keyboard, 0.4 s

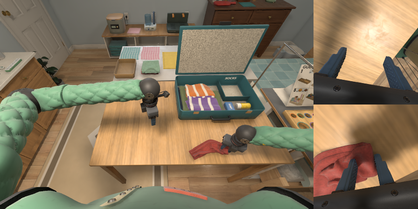R 403 805 294, -6 100 3, 90 7 -43, 33. L -35 600 389, 0 100 0, 27 0 -96, 71. Base. Head 0 52. Camera 1622, -1 79 62, 100 1 0

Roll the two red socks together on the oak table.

R> a3 r1 w1 x13
